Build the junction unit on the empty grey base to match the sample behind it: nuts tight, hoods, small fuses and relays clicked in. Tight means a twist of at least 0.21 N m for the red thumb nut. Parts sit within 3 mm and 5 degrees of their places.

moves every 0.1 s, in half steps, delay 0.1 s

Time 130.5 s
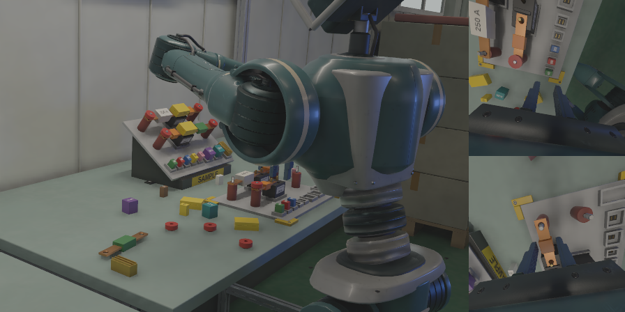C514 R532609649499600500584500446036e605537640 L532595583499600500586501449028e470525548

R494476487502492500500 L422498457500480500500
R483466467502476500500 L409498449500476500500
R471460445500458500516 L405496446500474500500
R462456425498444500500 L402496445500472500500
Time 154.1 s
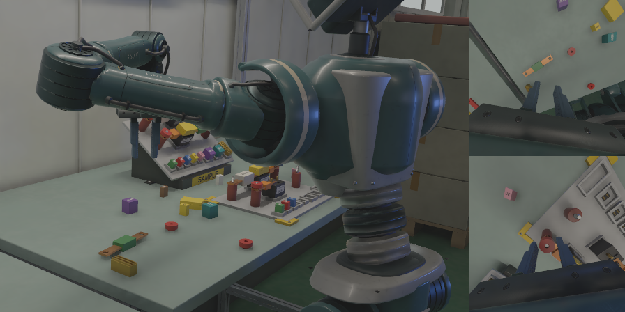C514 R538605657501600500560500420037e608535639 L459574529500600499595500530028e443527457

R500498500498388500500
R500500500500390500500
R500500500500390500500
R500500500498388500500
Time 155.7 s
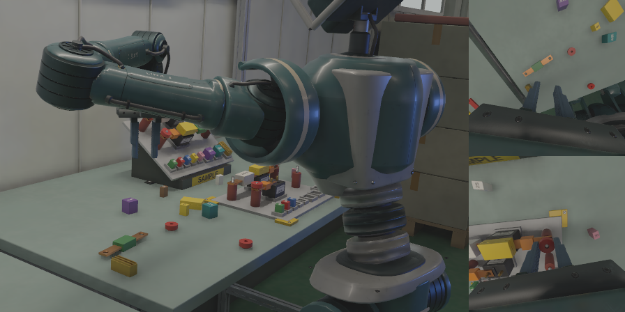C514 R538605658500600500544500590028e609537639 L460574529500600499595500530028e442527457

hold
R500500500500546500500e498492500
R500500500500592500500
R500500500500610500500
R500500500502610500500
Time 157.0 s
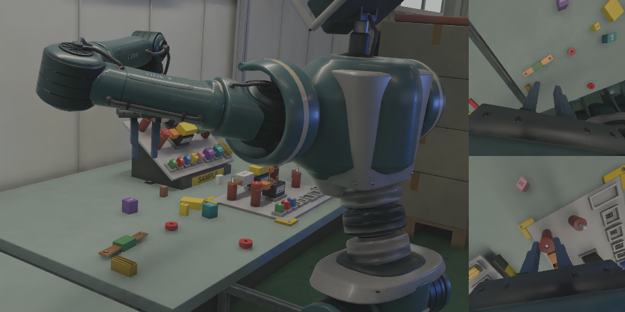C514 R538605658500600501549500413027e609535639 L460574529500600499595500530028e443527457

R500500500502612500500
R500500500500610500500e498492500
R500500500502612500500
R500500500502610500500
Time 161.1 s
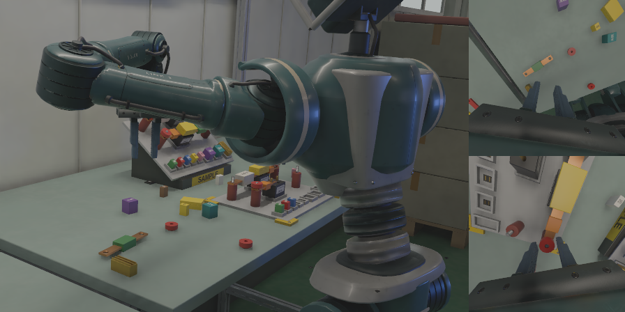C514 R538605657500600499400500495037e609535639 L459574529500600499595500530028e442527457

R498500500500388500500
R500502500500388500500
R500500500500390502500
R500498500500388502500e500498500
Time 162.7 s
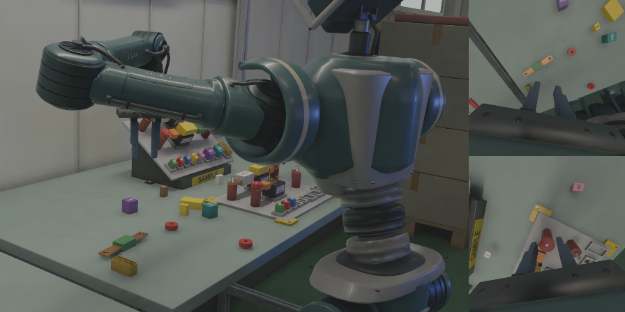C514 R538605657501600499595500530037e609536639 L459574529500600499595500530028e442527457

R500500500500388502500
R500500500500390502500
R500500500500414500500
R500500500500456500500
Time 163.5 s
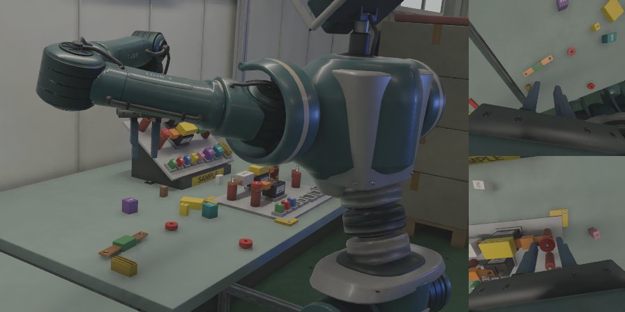C514 R538605657500600500544500590037e609537639 L459574529500600499595500530028e442527457

hold
hold
hold
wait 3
R498500500500546500500
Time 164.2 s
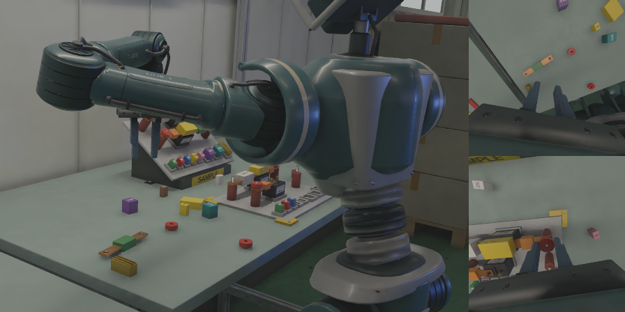C514 R538605657500600500544500590028e609537639 L459574529500600499595500530028e442527457

R498500500500592500500e498492500
R498500500500610500500
R498500500500612500500
R500500500500612500500
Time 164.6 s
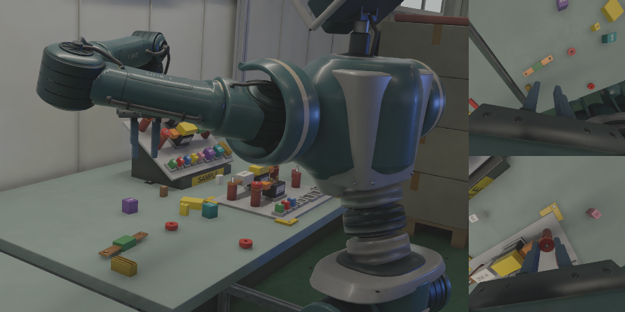C514 R538605657500600499583500556028e609536639 L459574529500600499595500530028e442527457

R500500500500610500500
R500500500502612498500e498492500
R500500500502612498500
R500500500500612500500
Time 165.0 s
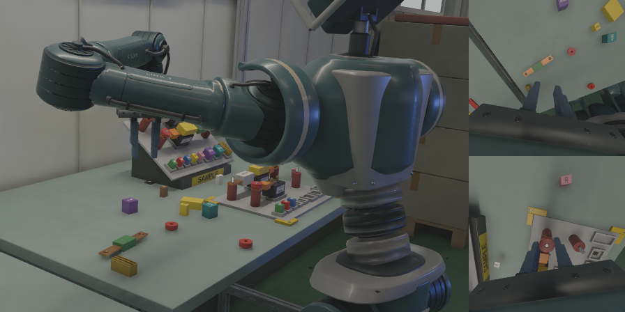C514 R538605657500600500594500467028e609536639 L459574529500600499595500530028e442527457

R500500500500612500500
R500500500500612500500
R500500500500612500500e498492500
R500500500500612500500
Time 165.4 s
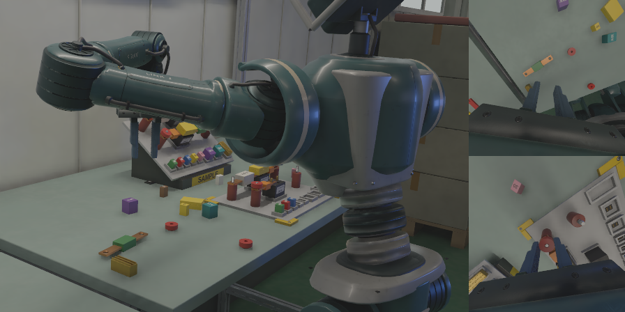C514 R538605657499600500540500408028e609536639 L459574529500600499595500530028e442527457

R500500500500612498500
R500500500500610498500
R500498500502612500500
R500498498502612500500
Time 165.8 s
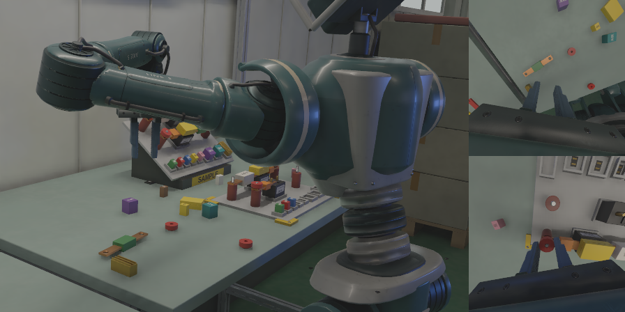C514 R538605658500600500460500408028e609535639 L459574529500600499595500530028e442527457

R500498498500612500500e498490500
R500498498500612498500
R500498498500612498500
R500498498500610498500
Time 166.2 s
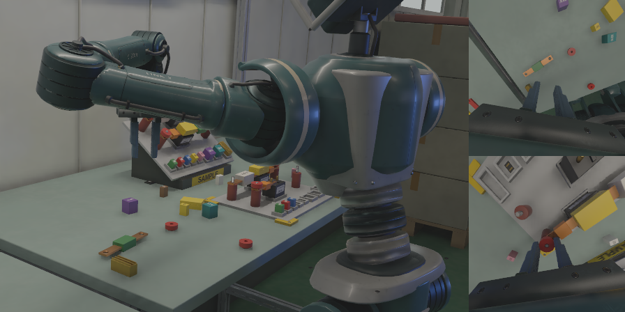C514 R538605658500600500405500467028e609534639 L459574529500600499595500530028e442527457

R500498498502612498500
R500498498502610498500
R500498498500610500500e498492500
R500498498500612500500
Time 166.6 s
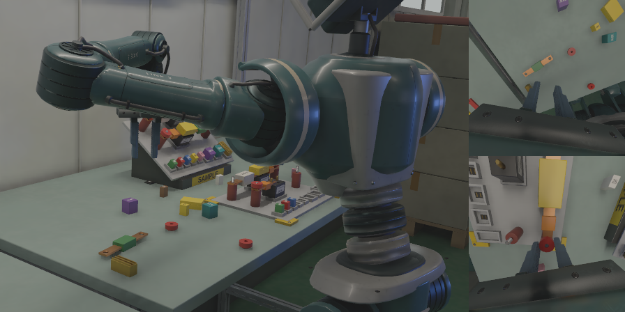C514 R538605658500600501407500538028e609535639 L459574529500600499595500530028e442527457

R500498498500612500500
R500498498500612500500
R500498498500604500500
R500498498500564500500e498494500
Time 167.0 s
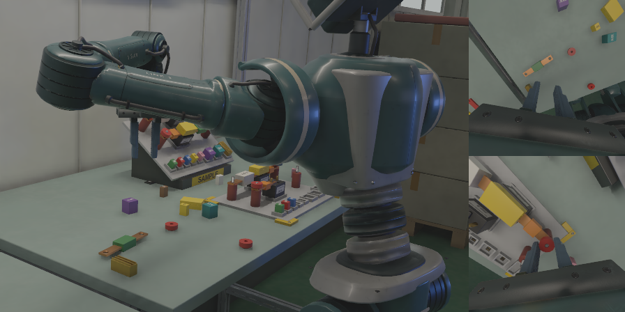C514 R538605658500600500474500597028e608534639 L459574529500600499595500530028e442527457

R500498500500526500500
hold
hold
R500498500500500500510
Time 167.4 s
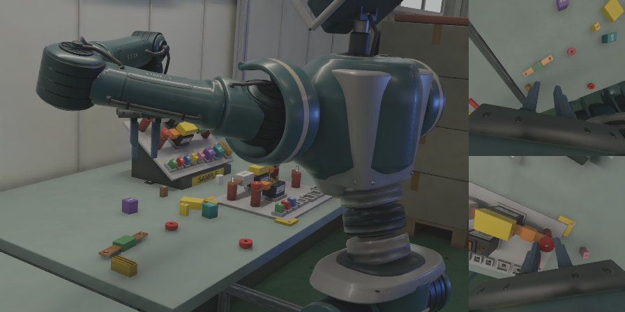C514 R538605657500600500494500600028e608533639 L459574529500600499595500530028e442527457

R500498500500500500508
hold
R500500500
R500500500500492500500
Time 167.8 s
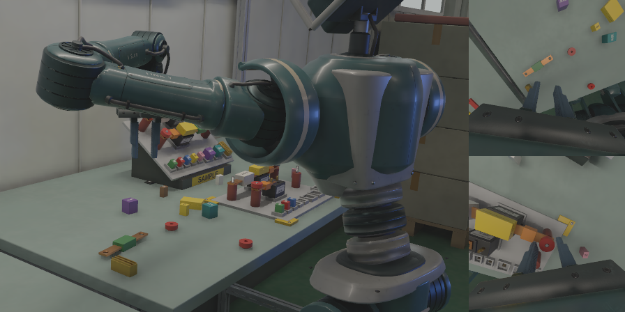C514 R538605657500600500494500600036e608533639 L459574529500600499595500530028e442527457

R500500500500454500500
R500500500500412500500
R500502500498392500500
R500500500498390500500
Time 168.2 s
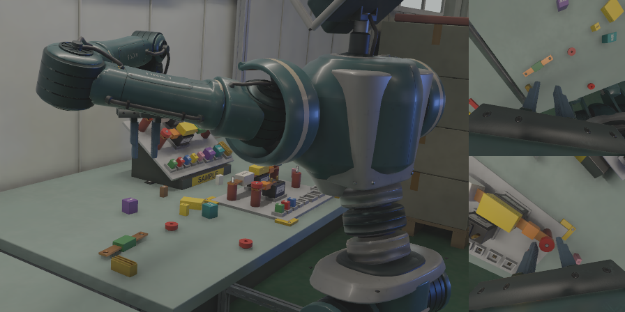C514 R538605657500600500461500592036e608534639 L459574529500600499595500530028e442527457

R500500500500390500500e500500500
R500500498500390500500
R500500498498388500500
R500500500498388500500
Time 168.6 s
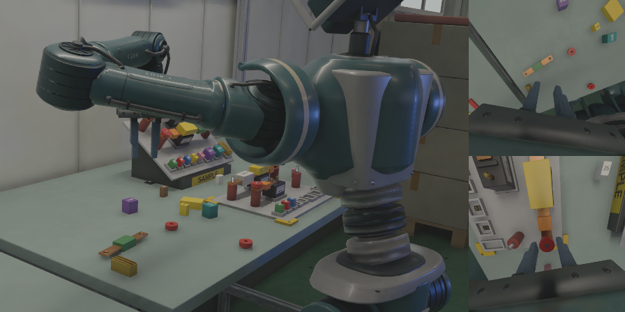C514 R538605657500600500403500525036e608535639 L459574529500600499595500530028e442527457

R500500502500390500500e500498500
R500500500500390502500
R500500500498388502500
R500500500498388500500
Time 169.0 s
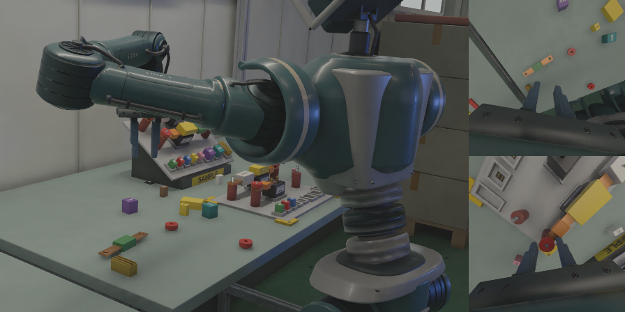C514 R538605657500600500416500446036e609535639 L459574529500600499595500530028e442527457

R500500500500390500500
R500500500500390500500e500500500
R500500500498390500500
R498500500498388500500
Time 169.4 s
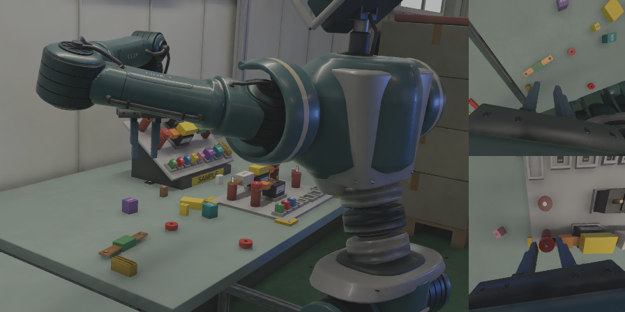C514 R538605657500600500481500402036e609535639 L459574529500600499595500530028e442527457

R500502500498388500500e498496500
R500500500500388502500
R500498500500390502500
R500500500500390500500
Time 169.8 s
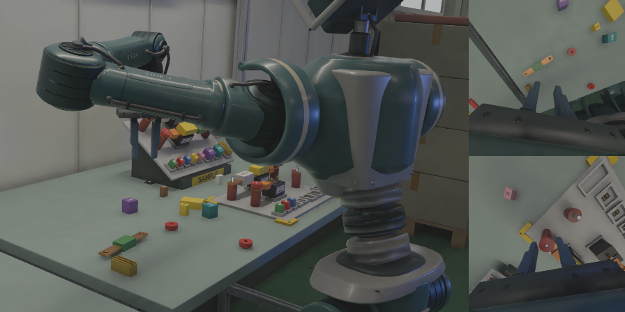C514 R538605657500600500552500414036e609535639 L459574529500600499595500530028e442527457

R500500500498388500500
R500500500498388500500
R500500500498388500500
R500500500500390500500e500498500
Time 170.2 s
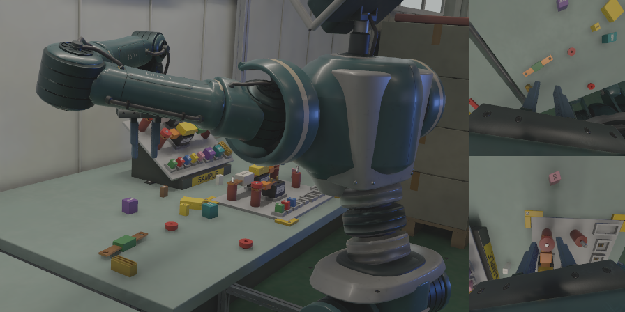C514 R538605657500600500599500489036e609537639 L459574529500600499595500530028e442527457

R500500500500388500500
R500500500500388500500
R500500500498388500500
R500500500498396500500e498496500
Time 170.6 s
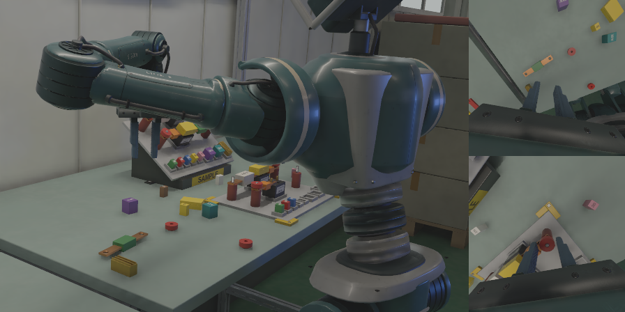C514 R538605657500600500576500566036e609537639 L459574529500600499595500530028e442527457

R500500500500434500500
hold
R500500500500496500500
R500500500500500500464
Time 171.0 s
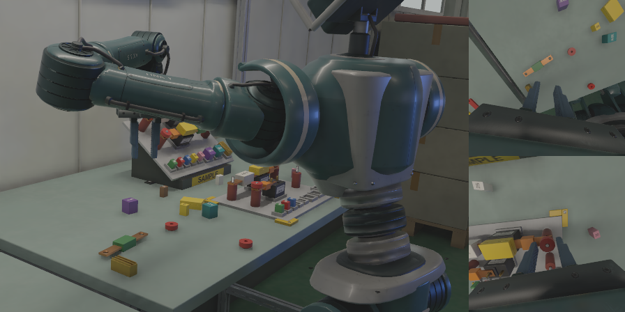C514 R538605657500600500544500590036e609536639 L459574529500600499595500530028e442527457

R500500500
hold
hold
hold
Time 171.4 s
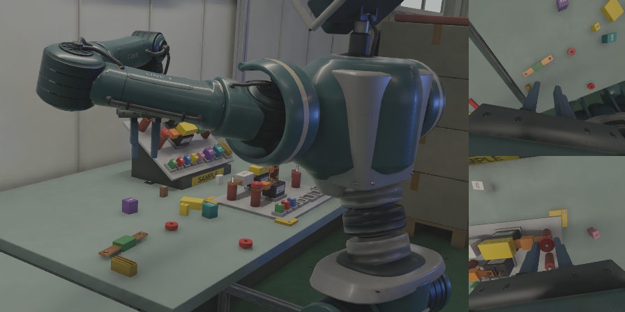C514 R538605657500600500544500590029e609536639 L459574529500600499595500530028e442527457

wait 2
R500500500500546500500
R500500500500592500500
R500500500500610500500
R500500500500610500500
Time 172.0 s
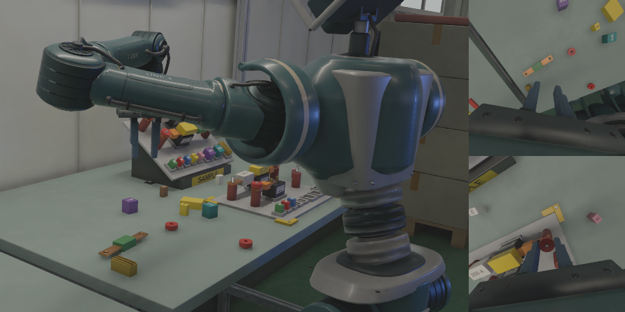C514 R538605657500600500583500555029e609537639 L459574529500600499595500530028e442527457

R500500500502612500500e500496500
R500500500502612500500
R500500500502610500500
R500500500502612500500e498492500
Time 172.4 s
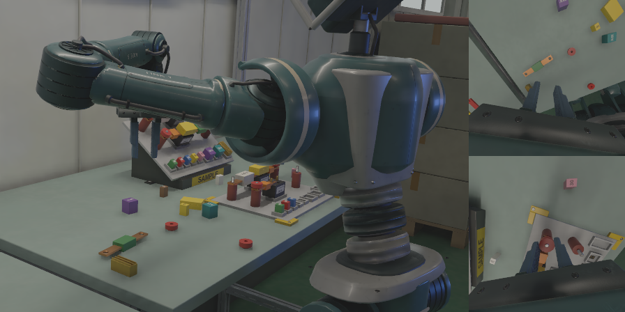C514 R538605657500600500597500476029e609537639 L459574529500600499595500530028e442527457

R500500500502612500500
R500500500502612500500
R500500500502610500500
R500500500502610500500
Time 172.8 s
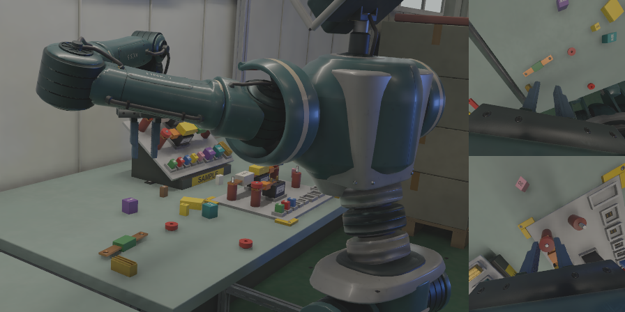C514 R538605657500600500549500413029e609536639 L459574529500600499595500530028e442527457

R500500500502612500500
R500498500502612500500e498490500
R500498500502610500500
R500498500504612501500
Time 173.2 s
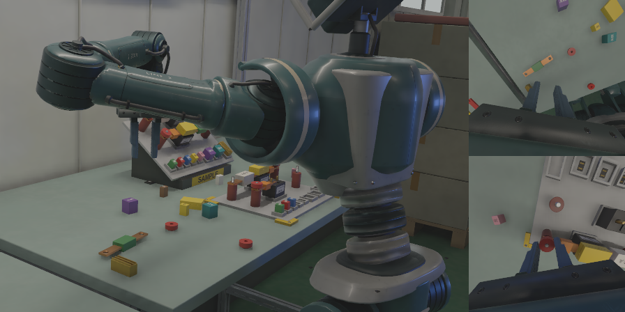C514 R538605657500600499470499405029e609535639 L459574529500600499595500530028e442527457

R500498500504612499500
R500498500502610498500
R500498500502610498500
R500498500502612498500e498494500
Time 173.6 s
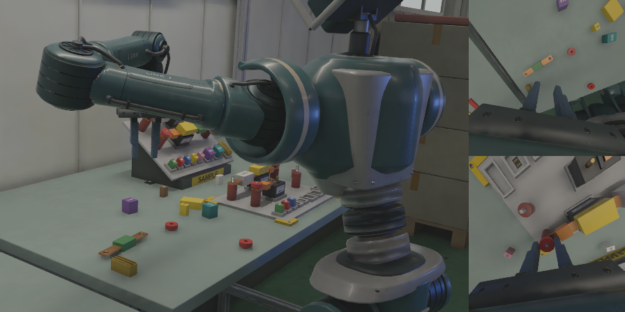C514 R538605657500600500409500458029e609535639 L459574529500600499595500530028e442527457

R500498500502612498500
R500498500502612498500
R500498500500612500500e498494500
R500498500500612500500
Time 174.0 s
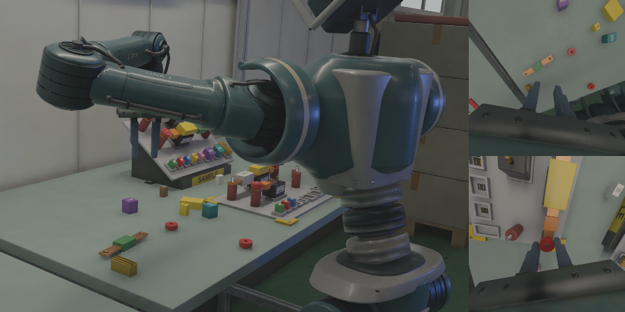C514 R538605658500600500407500538029e608534639 L459574529500600499595500530028e442527457

R500498500500612500500
R500498500502610500500
R500498500502610500500e498494500
R500498500502604500500
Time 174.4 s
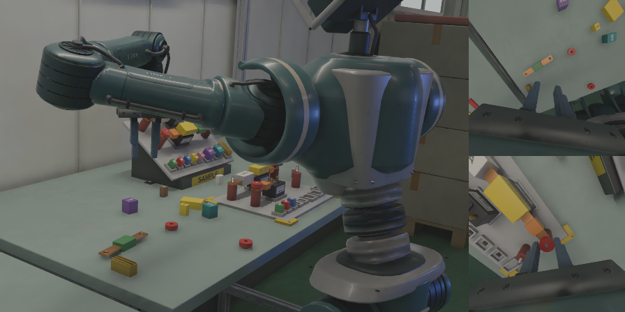C514 R538605657500600500465500594029e608534639 L459574529500600499595500530028e442527457

R500498500502566500500
R500498500500524500500
hold
hold
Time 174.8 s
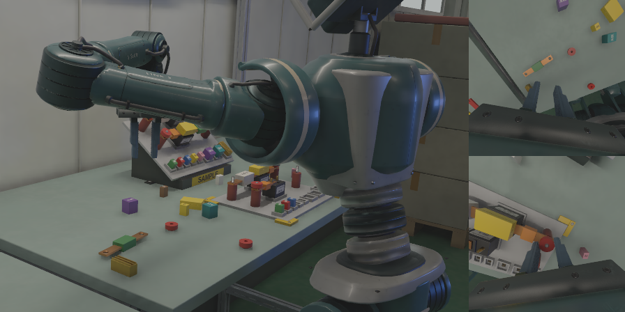C514 R538605657500600499493501600029e608534639 L459574529500600499595500530028e442527457

R500498500500500500510
R500498500500500500508
hold
hold
R500500500500492500500
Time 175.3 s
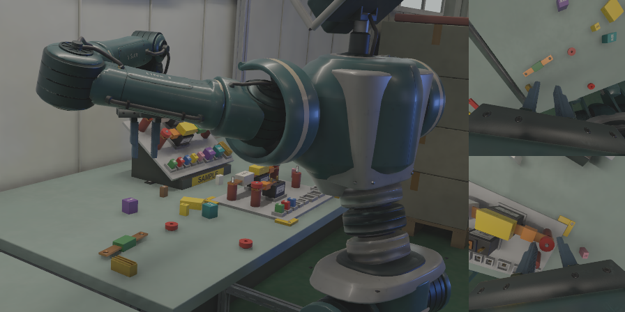C514 R538605657500600499493501600039e608533639 L459574529500600499595500530028e442527457

R500500498500454500500
R500500498500414500500
R500502500500396500500e500500500
R500502500500390500500
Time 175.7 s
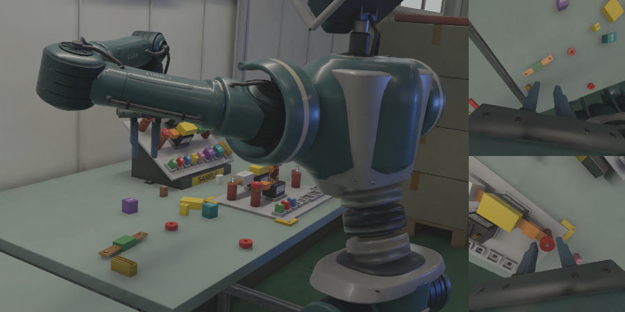C514 R538605657500600500462500592037e608534639 L459574529500600499595500530028e442527457

R500500500498390500500
R500500500498390500500
R500500500498390502500
R500500500500390502500e500498500
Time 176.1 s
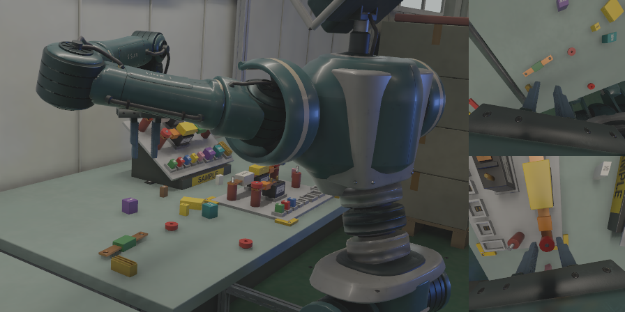C514 R538605657500600500404500527037e609535639 L459574529500600499595500530028e442527457

R500500500500390502500
R498500500500390500500
R500500500500390500500
R500500500498390500500
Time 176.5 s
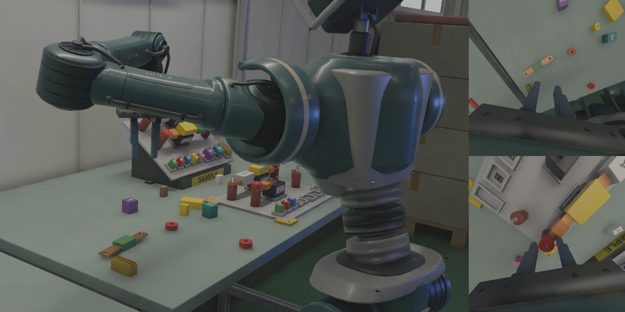C514 R538605657500600500410500457037e609535639 L459574529500600499595500530028e442527457

R502500500498390500500e500500500
R500500500498390502500
R500500500500390502500
R500500500500390500500
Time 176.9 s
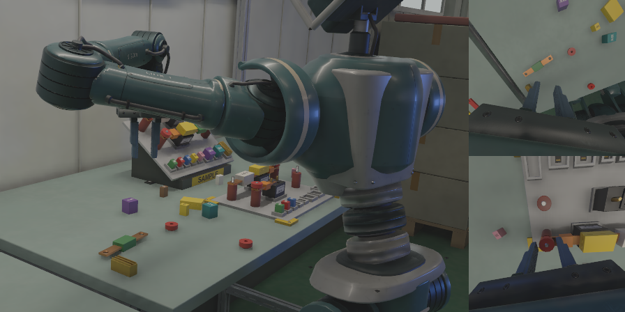C514 R538605657500600499470499405037e609535639 L459574529500600499595500530028e442527457

R500500500500388500500e498496500
R500500500498398500500
R500500500498436500500
R500500500500476500500
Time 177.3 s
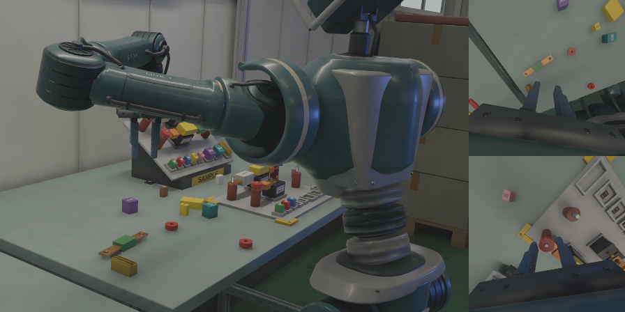C514 R538605657500600499547499412037e609536639 L459574529500600499595500530028e442527457

hold
R500500500500500500463
hold
hold
